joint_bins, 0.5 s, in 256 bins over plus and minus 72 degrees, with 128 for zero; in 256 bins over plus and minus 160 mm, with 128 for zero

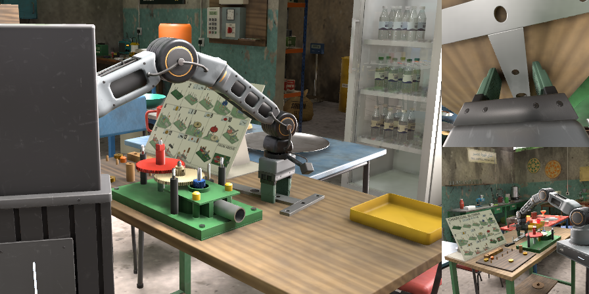R joints 76 59 68 0 54 66, 205 -559 12, 0 1 -100, -62 78 0, 60. Torso joints 474. Base. Camera -1087 -109 474, 95 -22 -24, -22 -97 1

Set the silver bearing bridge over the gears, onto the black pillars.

128 128 128 128 128 128 24 128 128 128 128
